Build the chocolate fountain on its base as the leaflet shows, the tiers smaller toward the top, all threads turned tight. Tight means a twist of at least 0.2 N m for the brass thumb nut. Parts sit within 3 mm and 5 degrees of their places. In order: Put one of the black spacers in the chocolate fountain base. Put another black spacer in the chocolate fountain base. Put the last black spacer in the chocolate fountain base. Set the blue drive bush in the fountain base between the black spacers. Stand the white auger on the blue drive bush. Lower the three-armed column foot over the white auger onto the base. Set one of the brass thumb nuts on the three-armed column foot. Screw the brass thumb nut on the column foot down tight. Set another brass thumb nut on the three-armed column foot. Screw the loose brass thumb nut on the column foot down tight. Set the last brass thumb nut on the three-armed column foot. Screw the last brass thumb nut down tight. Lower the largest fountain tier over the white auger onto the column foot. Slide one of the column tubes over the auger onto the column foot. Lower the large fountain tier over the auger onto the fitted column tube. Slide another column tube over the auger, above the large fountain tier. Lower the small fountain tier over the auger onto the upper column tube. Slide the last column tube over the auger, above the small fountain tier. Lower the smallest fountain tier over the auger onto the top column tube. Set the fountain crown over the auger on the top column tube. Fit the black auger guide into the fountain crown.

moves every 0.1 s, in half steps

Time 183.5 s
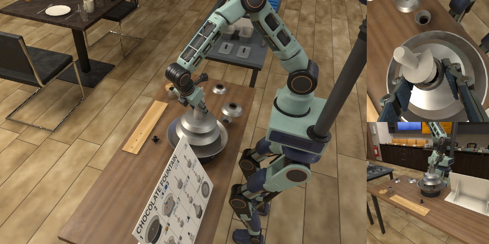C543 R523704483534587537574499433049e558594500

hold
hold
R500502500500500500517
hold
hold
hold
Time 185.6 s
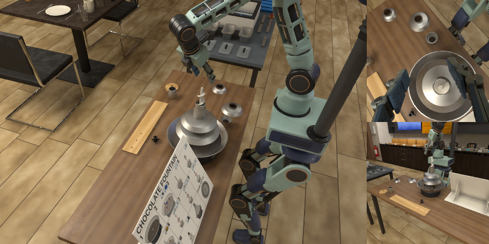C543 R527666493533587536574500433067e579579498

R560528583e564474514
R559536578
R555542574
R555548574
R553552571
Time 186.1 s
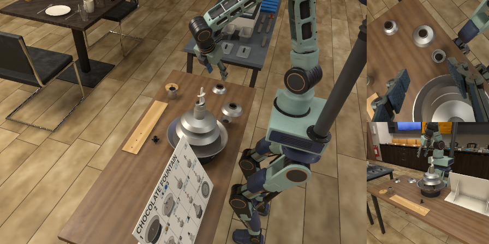C543 R541676512534587536574499433067e594574499

R554558570
R550560568
R550564565
R548568562
R545570559
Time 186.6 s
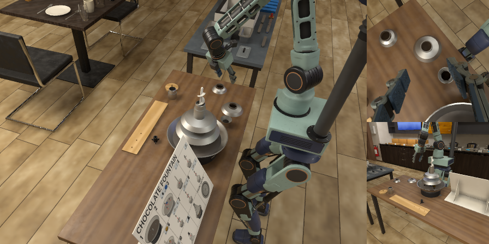C543 R557696532534587536574499433067e596574503

R545574559e489518549
R542578556
R541580551
R537584547501500502500
R532586544
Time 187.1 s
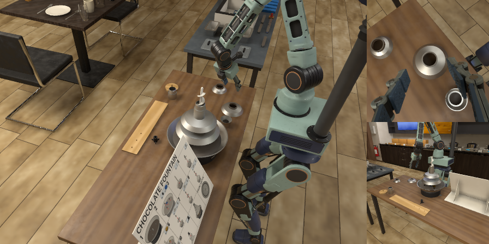C543 R568718547534587536574499432067e591581518

R532590541
R528592536e464558565
R522588529e465560561
R517578523e465558548
R510560515
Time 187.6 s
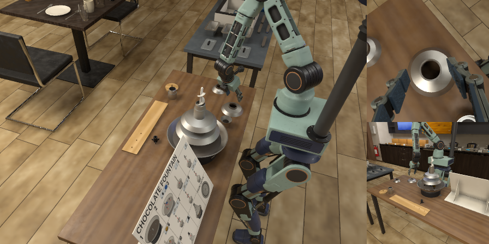C543 R575740554534587536574499432067e581597535

R506542510
R504526505
R501512502
hold
hold
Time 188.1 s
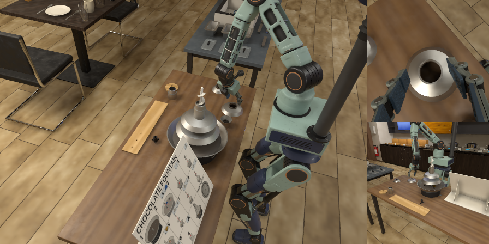C543 R576747556534587537574500433067e577602538

R501514502
R504530505
R505536506
R504532505
R504526505
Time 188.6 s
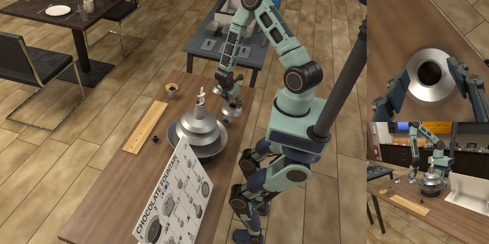C543 R577754557534587537574500432067e574608541

R504522505
R501512502
hold
hold
R500500500498500501460
R500500500498500501460
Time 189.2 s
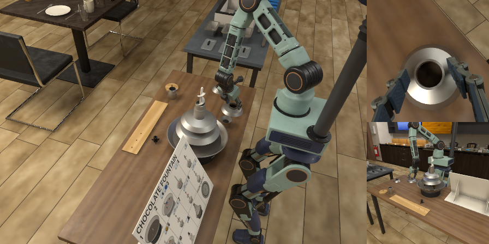C543 R577757557533587536574500433067e573611543

R500500500500500500460
R500500500500500500460
R500502500500500500460
R500502500500500500490
R500498500500500500490
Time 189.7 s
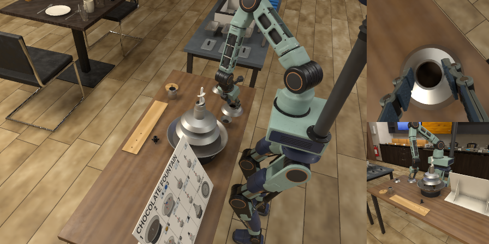C543 R577757557533587536574500433049e573611543

R500480500500500500490
R499458498e522462486
R494430490e533440471
R489408483e539424453
R481400474e542420441
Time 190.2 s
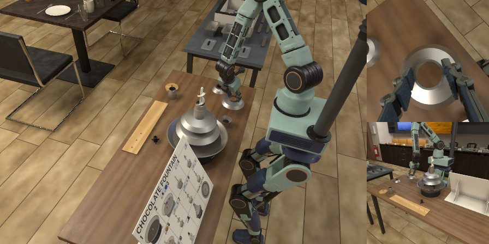C543 R576742555533587536574500433049e580598536

R477402467e540428437
R473404462e541434434
R472404458e541442434
R468406456
R467408455
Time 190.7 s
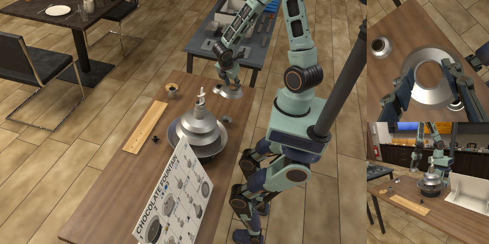C543 R567713543533587537574500433049e592580517

R464410452
R463412450
R460414447
R458414444
R458416441
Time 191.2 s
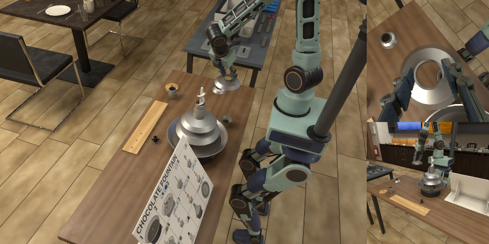C543 R558691531533587536574500433049e600572499

R456418440
R455424438500500500500
R452426438
R448428434
R449434431
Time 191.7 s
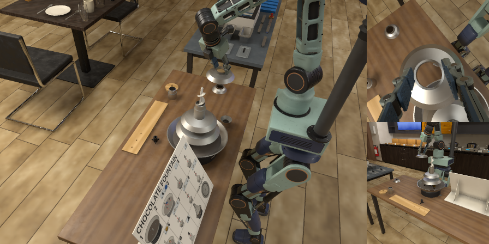C543 R544668511533587537574500433049e601570492

R446440428e463512518
R445448426
R442458423
R442470420
R447492429
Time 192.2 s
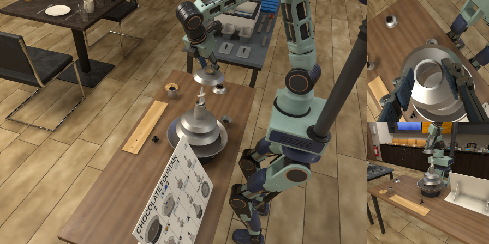C543 R528656490533587537574500433049e587575496

R458512444
R473522465
R489524483
R496516495
hold
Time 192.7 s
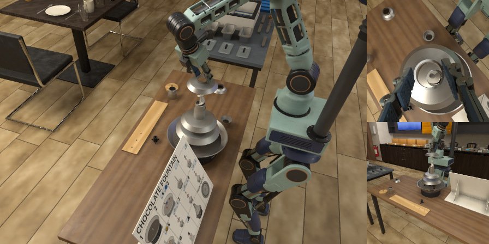C543 R523661484533587536574500433049e576580496

hold
hold
R502514499
R502530499
R500542500
R500548500e482514510
